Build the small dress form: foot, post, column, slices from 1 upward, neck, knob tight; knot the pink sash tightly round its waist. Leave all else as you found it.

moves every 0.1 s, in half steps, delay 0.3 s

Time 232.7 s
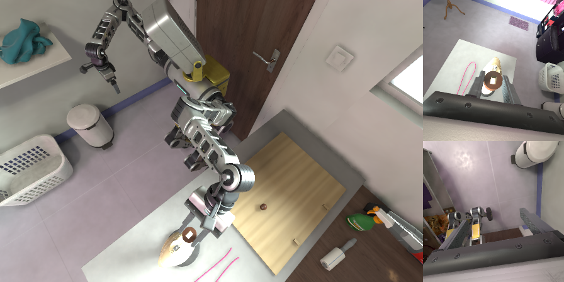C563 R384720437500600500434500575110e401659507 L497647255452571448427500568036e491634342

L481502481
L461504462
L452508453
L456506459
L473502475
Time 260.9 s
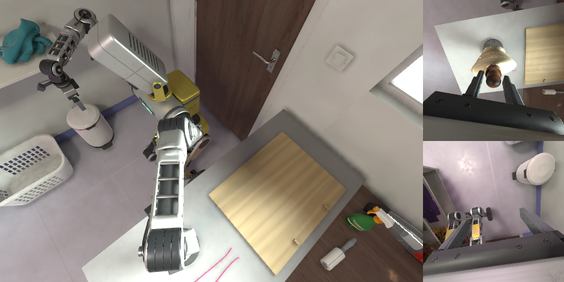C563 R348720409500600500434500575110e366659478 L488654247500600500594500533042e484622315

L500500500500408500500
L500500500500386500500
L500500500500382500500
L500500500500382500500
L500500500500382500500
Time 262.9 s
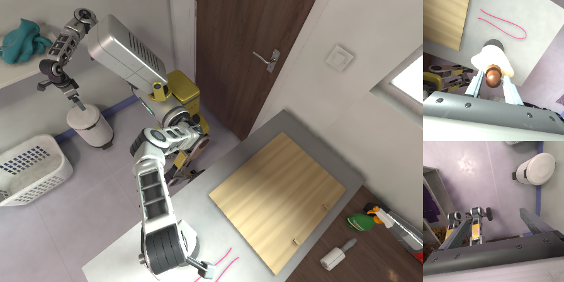C563 R348720409500600500434500575110e366659479 L488654247500600500454500411042e467631309

L500502500500382500500e501500498
L500500500500380500500e500500500
L500500500500380500500
L500498500500382500500e501500498
L500498500499390502460
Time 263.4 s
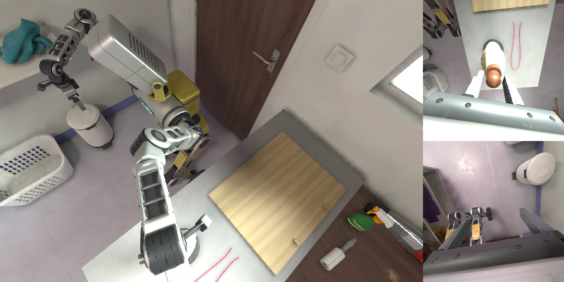C563 R348720409500600500434500575110e366659479 L488654247500600500559500419042e467631309

L502498501499432502460
L500502500502476501472
hold
L500500500500508500500
L500502500500550500500e509490509
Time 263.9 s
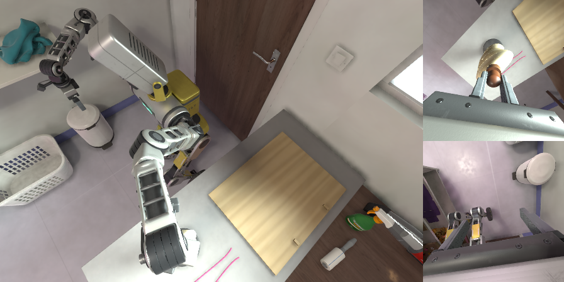C563 R348720409500600500434500575110e366659479 L488654247500600500598500481028e467632308

L500502500500594500500
L500502500500614500500
L500502500500616500500
L500502500500618500500e519484512
L500502500500618500500
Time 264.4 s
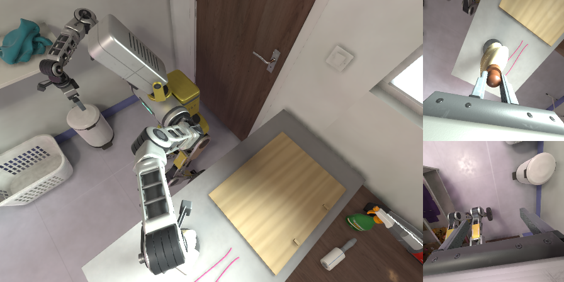C563 R348720409500600500434500575110e366659478 L488654247500600500579500439028e468630309

L501502498500618500500
L501502498500618500500e524486510
L500502500500618500500
L500502500500618500500
L500502500500618500500e525490508
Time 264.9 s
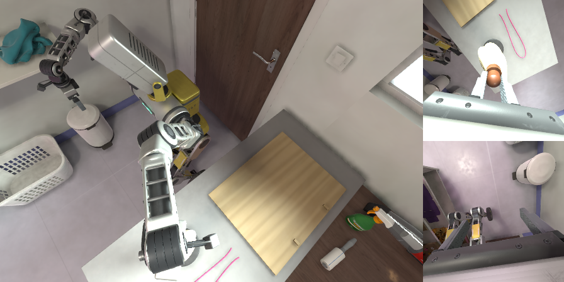C563 R348720409500600500434500575110e366659479 L488654247500600500470500404028e474626313

L501502498500620500500
L501502498500620500500
L500502500500618500500
L500502500500618500500e504498502
L500502500500618500500e496500500
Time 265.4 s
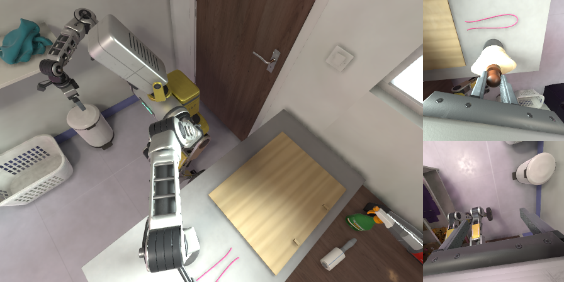C563 R348720409500600500434500575110e366659479 L488654247500600500404500474028e480624315

L498502499500618500500e494500499
L500502500500618500500
L500502500500618500500e499500502
L501502498500618500500e496502500
L499502497500618500500e496502500
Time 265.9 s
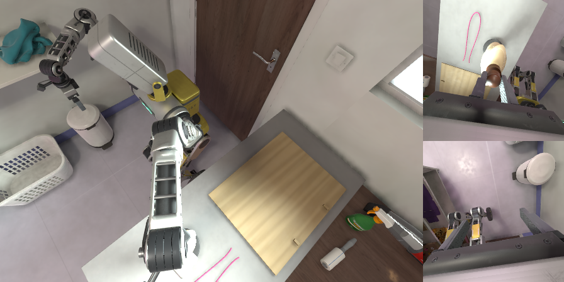C563 R348720409500600500434500575110e366659478 L488654247500600500442500581028e482623315

L500502500500618500500e500500500
L500502500500618500500e499500502
L500502500500620500500
L501502498500620500500
L501502498500610500500
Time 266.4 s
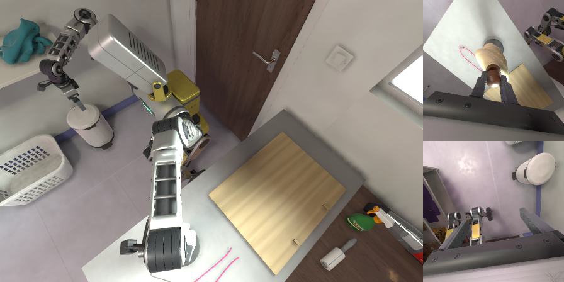C563 R348720409500600500434500575110e366659479 L488654247500600500536500593028e481623315

L500502500500568500500
L500502500500524500500
L500502500500504500500
hold
L500502500500500500514
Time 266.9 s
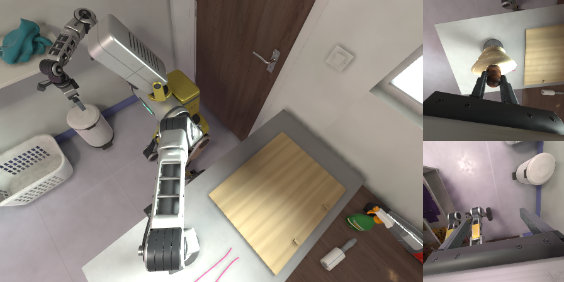C563 R348720409500600500434500575110e366659479 L488654247500600500594500533028e485622316

hold
hold
hold
hold
hold
L500498500500490500500
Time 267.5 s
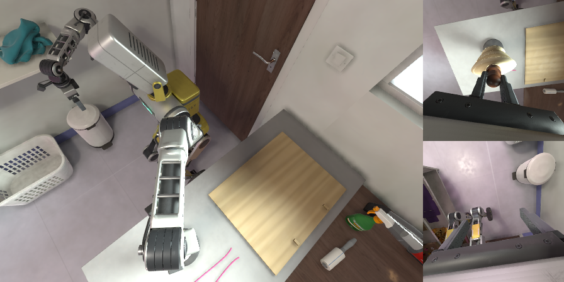C563 R348720409500600500434500575110e366659479 L488654247500600500595500532040e486622316

L500500500500450500500
L500500500500406500500
L500500500500386500500
L500500500500384500500
L500500500500382500500
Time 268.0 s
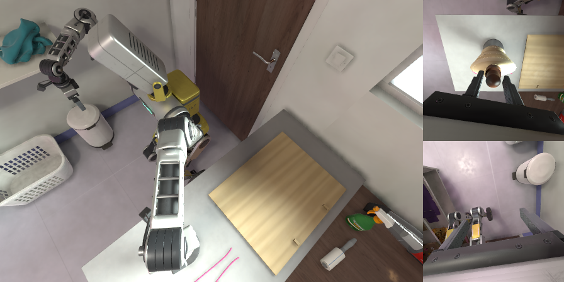C563 R348720409500600500434500575110e366659479 L488654247500600500583500555042e484622316

L500500500500382500500e479508494
L500500500500382500500
L500500500500382500500
L500500500500382500500
L500500500500384500500
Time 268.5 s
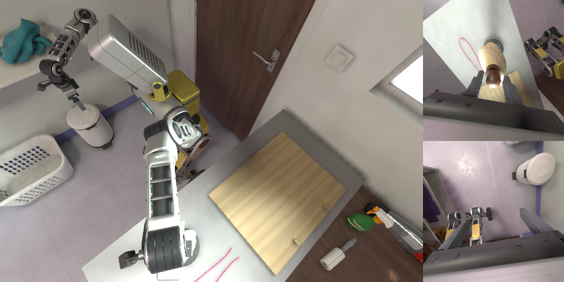C563 R348720409500600500434500575110e366659479 L488654247500600500489500599042e477624314

L500500500500384500500
L500500500500382500500e485512490
L500500500500382500500
L500500500500382500500
L500502500500382500500e488512489
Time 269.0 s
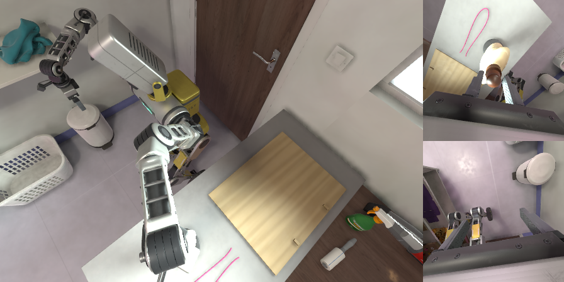C563 R348720409500600500434500575110e366659479 L488654247500600500403500524042e470628311

L501502498500382500500e497504496
L500500500500382500500e501500498
L500500500500382500500e501500498
L500500500500382500500e501500498
L500500500502384501500e499502497
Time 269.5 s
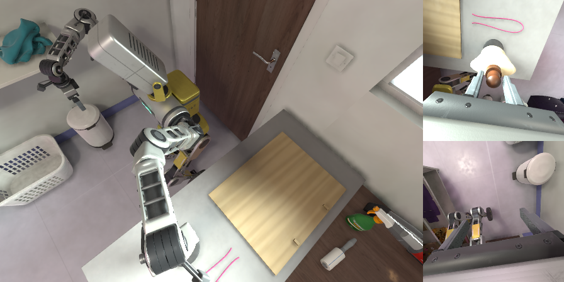C563 R348720409500600500434500575110e366659479 L488654247500600499435499424042e467631309

L500500500502384501500e501500498
L500500500500382500500e500500500
L500500500500382500500e500500500
L500500500500382500500e500500500
L500500500500382500500e499502497
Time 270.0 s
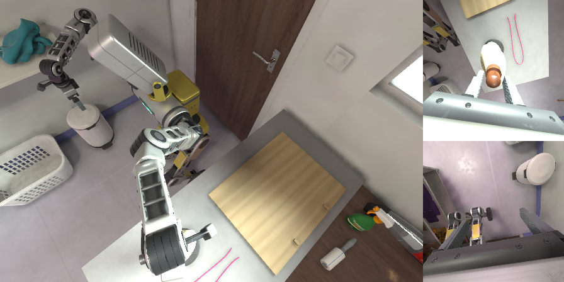C563 R348720409500600500434500575110e366659479 L488654247500600500527500404042e467631309

L500498500500390500460
L500498500500430500460
L500500500500474500465
hold
L500500500500510500500
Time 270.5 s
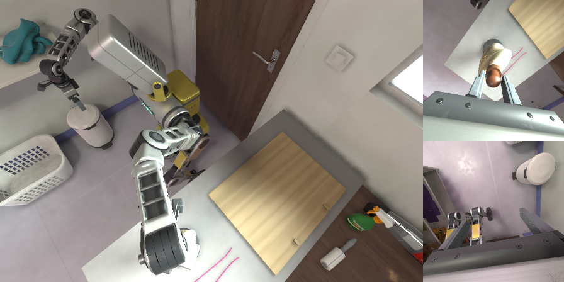C563 R348720409500600500434500575110e366659479 L488654247500600500597500475028e467632308

L500500500500550500500
L500500500500594500500e514484512
L500500500500614500500
L500500500500618500500
L500500500500618500500
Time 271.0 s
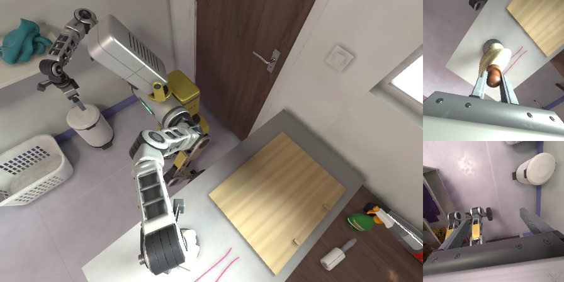C563 R348720409500600500434500575110e366659479 L488654247500600500584500446028e468631309

L500500500500618500500e521484511
L500500500500618500500
L500500500500618500500
L500500500500618500500e522486509
L500500500500618500500
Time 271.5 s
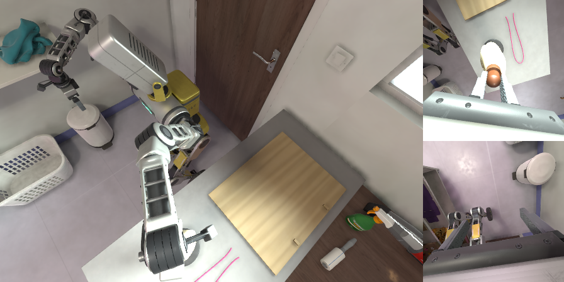C563 R348720409500600500434500575110e366659478 L488654247500600500490500401028e472627312

L500502500500618500500
L500502500500618500500e528488507
L500502500501620498500
L500502500500620500500
L500502500500618500500e508498502
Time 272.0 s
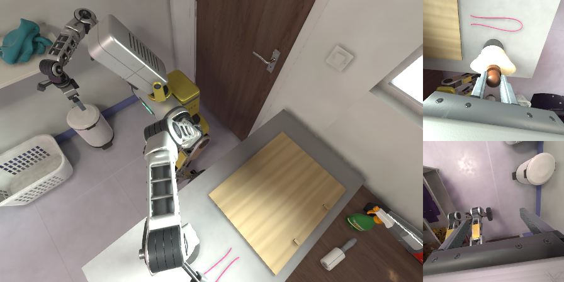C563 R348720409500600500434500575110e366659478 L488654247500600500411500454028e477624314

L500502500500618500500
L500502500500618500500e498500499
L501502498500618500500e494500499
L498502499500618500500e494500499
L500502500500618500500
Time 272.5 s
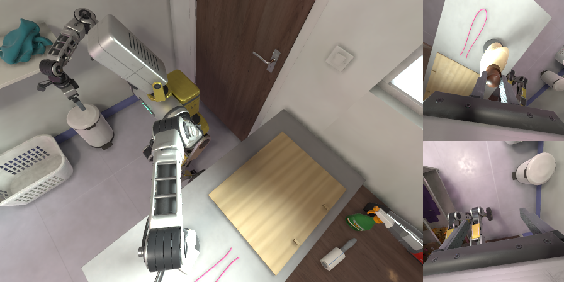C563 R348720409500600500434500575110e366659479 L488654247500600500420500560028e482623315

L501502498500618500500e500500500
L501502498500618500500e496502500
L498502499500618500500e496502500
L500502500500618500500e501500503
L501502498500618500500
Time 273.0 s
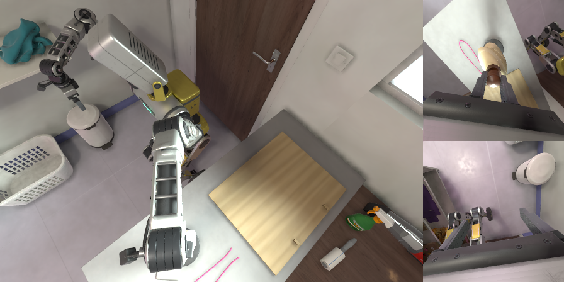C563 R348720409500600500434500575110e366659479 L488654247500600500528500596028e481623315

L501502498500610500500
L500502500500570500500
L500502500500526500500
hold
hold
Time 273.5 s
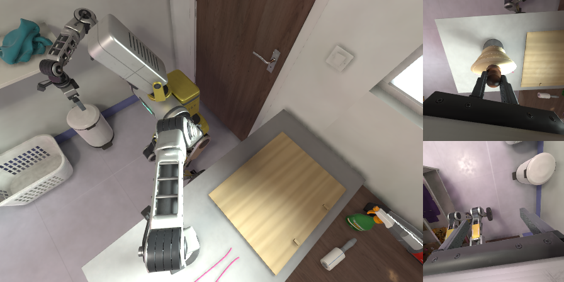C563 R348720409500600500434500575110e366659479 L488654247500600500595500533028e484622315

L500502500500500500514
hold
hold
L500498500
L500498500500492500500
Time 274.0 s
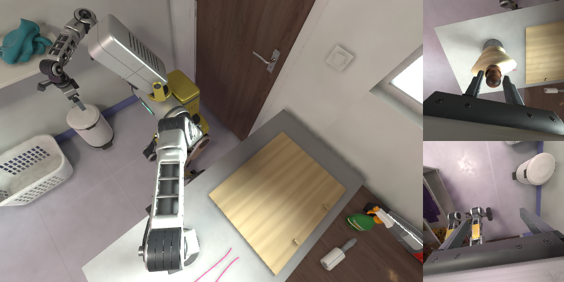C563 R348720409500600500434500575110e366659479 L488654247500600500595500530042e484622316

L500500500500452500500
L500500500500412500500
L500500500500392500500
L500500500500390500500
L500500500500390500500
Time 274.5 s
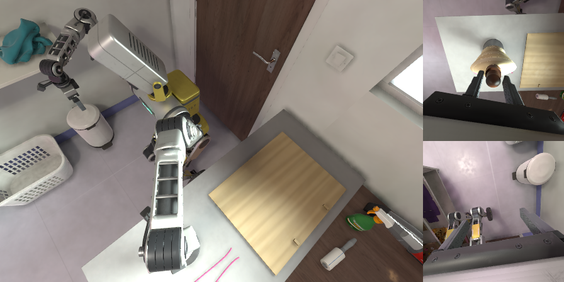C563 R348720409500600500434500575110e366659478 L488654247500600500580500560042e482623315

L500500500500388500500
L500500500500388500500e483508494
L500500500500390500500
L500500500500390500500
L498500499500388500500
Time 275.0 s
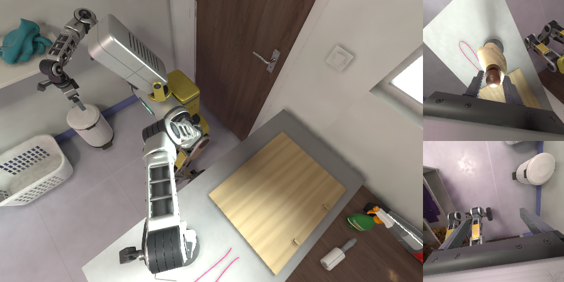C563 R348720409500600500434500575110e366659479 L488654247500600500488500599042e475625313

L500500500500388500500
L500500500500390500500
L500500500500390500500
L500500500500388500500e489512490
L500500500500388500500
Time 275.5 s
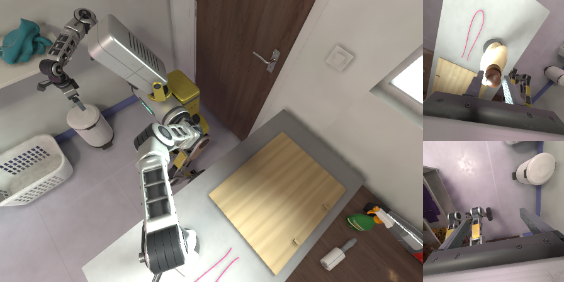C563 R348720409500600500434500575110e366659479 L488654247500600500408500540042e469629310

L501500498500396500460e497504496
L501500498500436500460
L502498501500478500465
hold
L500498500500508500500
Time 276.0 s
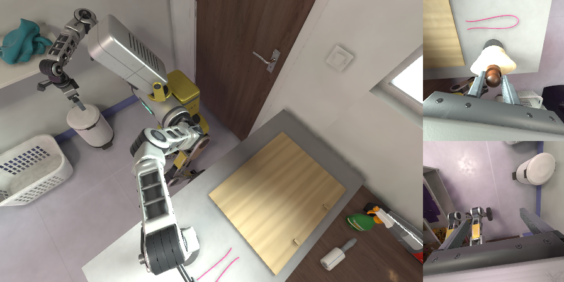C563 R348720409500600500434500575110e366659479 L488654247500600500411500455028e467631309

L500500500500546500500
L500500500501588498500
L499500502500606500500e518484514
L502500501500610500500
L502500501500610500500
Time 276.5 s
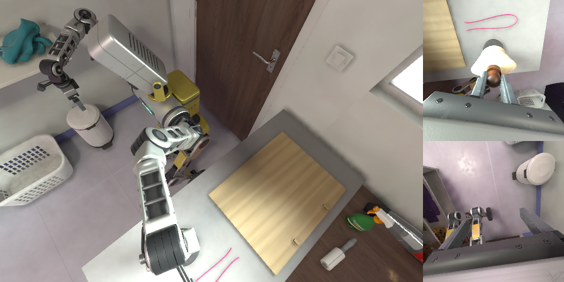C563 R348720409500600500434500575110e366659479 L488654247500600500401500483028e469630310

L500500500500610500500
L500500500500610500500
L500500500500612500500e523486512
L500500500500612500500
L500500500500610500500
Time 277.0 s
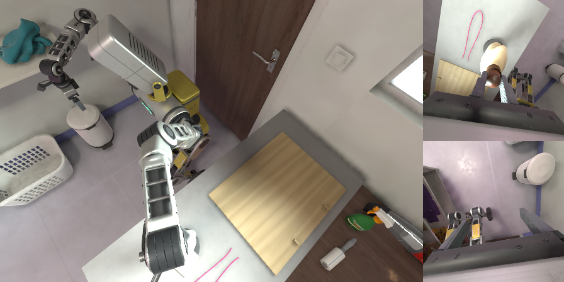C563 R348720409500600500434500575110e366659479 L488654247500600500427500569028e473627312

L500500500500610500500
L500500500500610500500
L500500500500610500500
L500500500500612500500
L500502500500614500500
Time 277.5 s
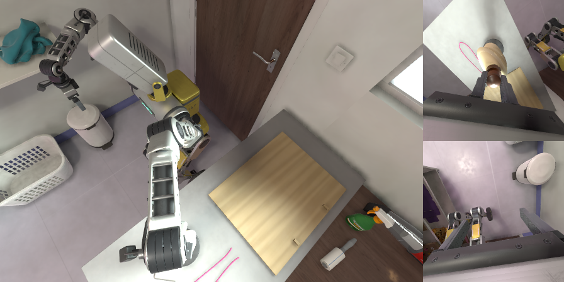C563 R348720409500600500434500575110e366659478 L488654247500600500532500595028e480623315

L500502500500606500500
L500500500500566500500
hold
hold
L500500500500502500500
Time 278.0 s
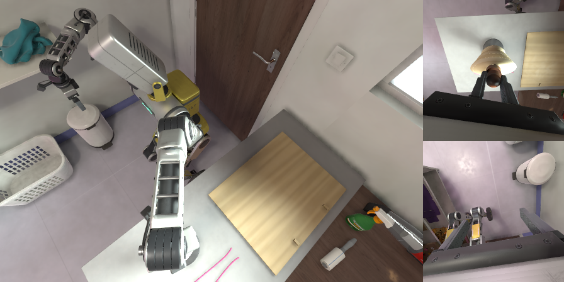C563 R348720409500600500434500575110e366659478 L488654247500600500593500537028e484622316

hold
L500500500500502500516
hold
hold
hold
L500498500499498502500
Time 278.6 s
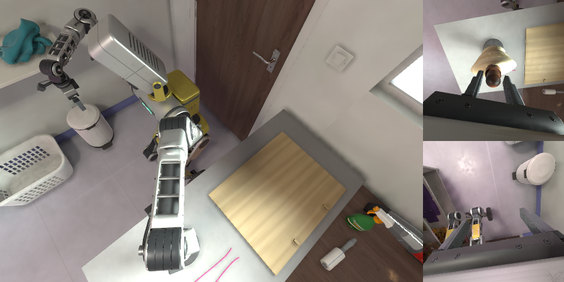C563 R348720409500600500434500575110e366659479 L488654247500600500594500533044e485622316

L500490500494488504500
L499478502485476503500
L498462504476462503500
L499452506470452507500e470482554
L501454516469446511500e456484565
L502464528470442514500e442490569
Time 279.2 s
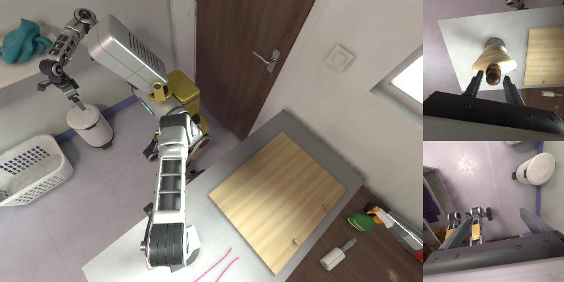C563 R348720409500600500434500575110e366659478 L488651247499600492590505544044e484619321

L501472538473442518500e429500569
L500476543477446519500e422510559
L500482536480456517500e436514541
L501488525486470511500e453514525
L503494513493484505500e475510510
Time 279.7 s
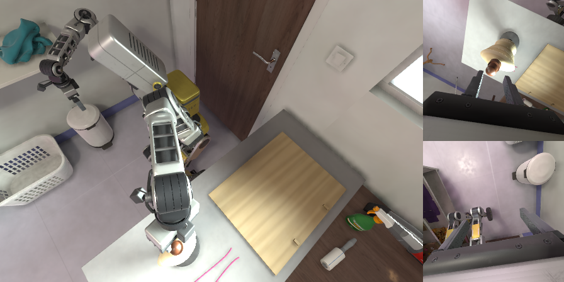C563 R348720409500600500434500575110e366659478 L488641254498593464554531578044e468618339

hold
L500500500
hold
hold
hold
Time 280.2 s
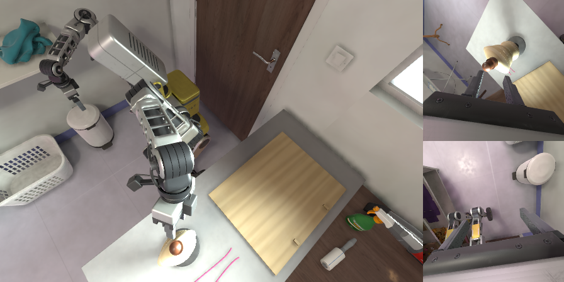C563 R348720409500600500434500575110e366659478 L489638259499590456535542584044e461620342

hold
R498504499498506499500
R495510497492514498500
R491518495487522495500e501526516
R491526491483530494500e502532519
R489532486480538492500e501542521
R490540479474544489500e502556523
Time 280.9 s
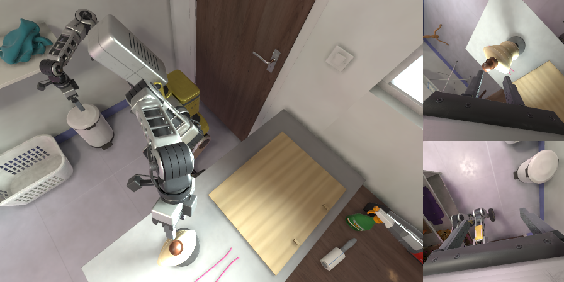C563 R347722408502600495442505581110e366662480 L488639259499590456536542584044e461620342

R492546471472550485500e502566523
R495550461470554480500e501576521
R501554446467556472500e495584511
R510554433465556467500e495592502 L500500500e500500500
R520554418465554462500e493596492 Le499498502
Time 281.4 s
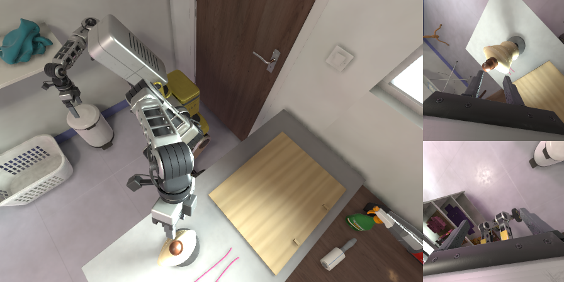C563 R345733402506595469483531593110e366678486 L488639259499590456536541584044e461620342

R532548402466550458500e489594477
R544538388468546452500e486594461
R558528382470540449500e486590452
R575516376471532447500e485582441
R589504375474524446500e484574431
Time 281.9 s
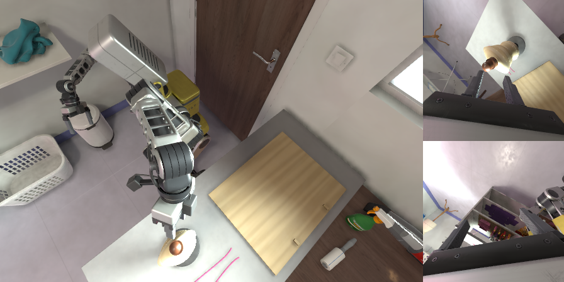C563 R352747378516576437543553574110e364704482 L488639259499590456536542584044e461620342

R599492378478518446500e484564422
R608482387482510448500e486554418
R614474401484504452500e487542417
R614470417487500455500e490532419
R610468430491496460500e490522423
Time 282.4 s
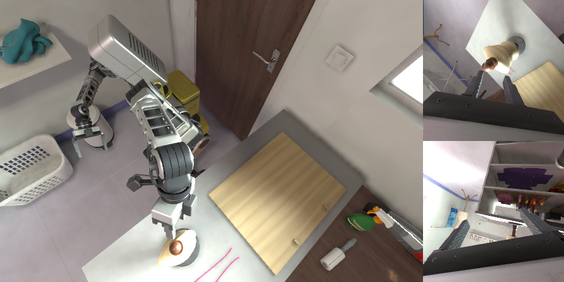C563 R376747345532547418579535551110e359723462 L488639259499590456536542584044e461620342

R602470446494492463500e492514428
R593474460497490471500e493508438
R577478472498492477500e498504447
R561482482498494481500e498502461
R544488489499494488500e498502472
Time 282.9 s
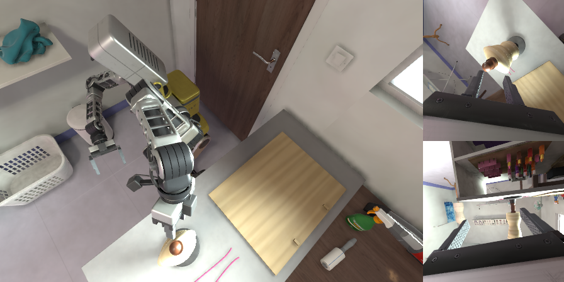C563 R402740328548528417585510552110e357729445 L488639259499590456536542584044e461620342

R525492495501496494500e499500484
R510498498
hold
hold
hold
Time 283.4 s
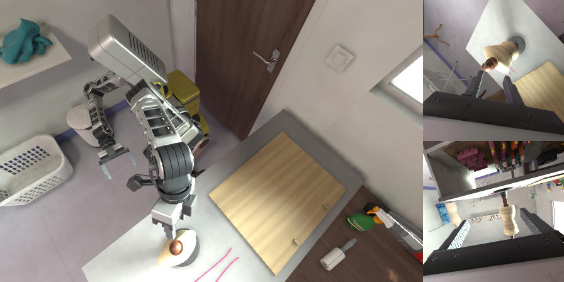C563 R415737324555521419583500556110e357730435 L488639259499590456536542584044e461620342

R499496502 L500496500
R500484500e499484502 L500484500e500484500
R498468499e500466500 L500468500e500466500
R500456500e500456500 L500456500e500456500
R500448500e498454499 L500448500e504456497
R500450500e498456499 L500450500e504458497
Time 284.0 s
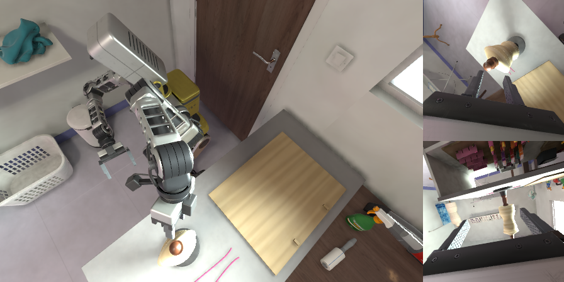C563 R415734324555521419583500556110e357728435 L488636259499590456536541584044e461619342

R500458500e500460500 L502458501e501460498
R500462500e500460500 L500462500e500460500
R500460500e500460500 L500460500e500460500
R500462500e500460500 L500462500e500460500
R500468500e502462501 L500468500e497460501
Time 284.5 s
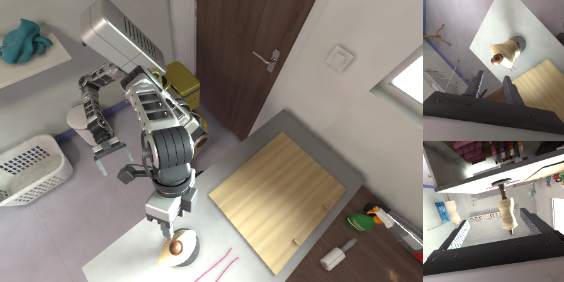C563 R415720324555521419583500556110e356714435 L488622259499590456536542584044e462605342

R500480500e504468502 L500480500e494468504
L500492500
hold
hold
hold
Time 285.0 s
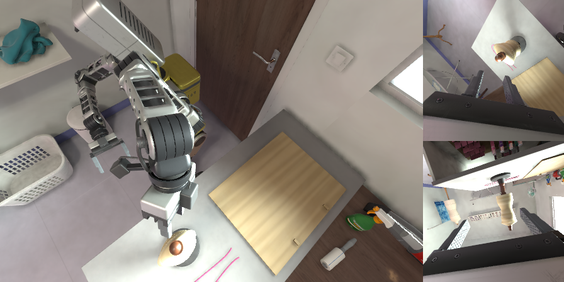C563 R415713324555521419583500556110e357706435 L489615259499590456536542584044e461596342

hold
R500498500 B503500500
B514500500
B527500500
B534500500
B528500500
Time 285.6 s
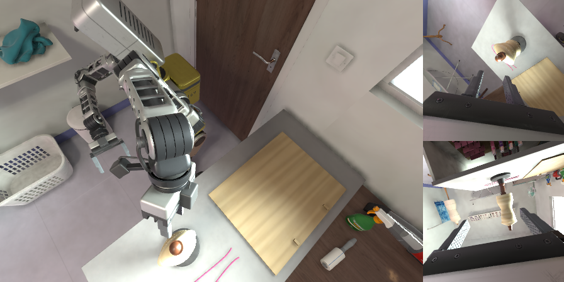C563 R415713324555521419583500556110e356706435 L488615259499590456536542584044e461597342

B514500501
B502500508
B497500520
B498500535
B499500548
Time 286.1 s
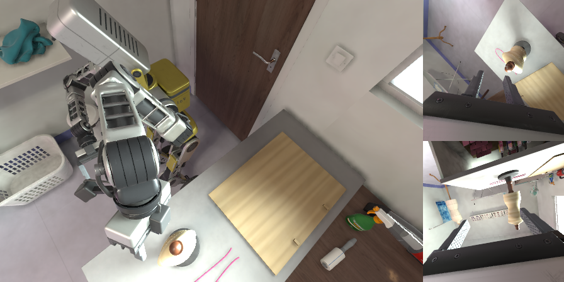C563 R405713315555521419583500556110e346706425 L478615250499590456536541584044e452597333

R501500498 L501500498 B500500558
L504500502 B500500566
B500500571
R500500500500498500500 B500500573
B500500571
